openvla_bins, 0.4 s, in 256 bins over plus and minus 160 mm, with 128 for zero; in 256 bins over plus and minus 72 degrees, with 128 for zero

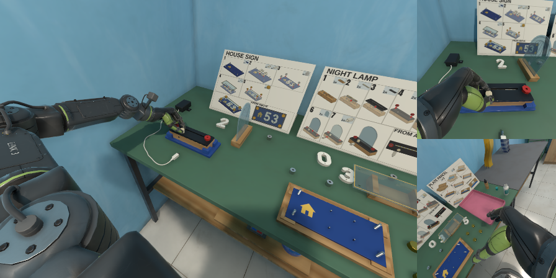R 473 199 74, -6 -1 100, 95 32 6, 96, tips 15 -12 123, 21 106 124, 4 106 125, -13 107 122, -28 104 102. L -110 -42 743, 61 70 38, -29 64 -71, 4, tips 17 -33 124, 17 -58 125, 7 -45 63, -10 -43 56, -22 -41 51. Base. Head 39 41. Camera 1305, 0 -75 -66

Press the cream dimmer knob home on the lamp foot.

128 128 128 128 128 128 255 128 128 128 128 128 128 128 128 128 128 128 128 128 128 128 128 124 125 128 128 128 0 128 128 128 128 128 128 128 128 128 128 128 128 128 128 128 128 128 128 128 128
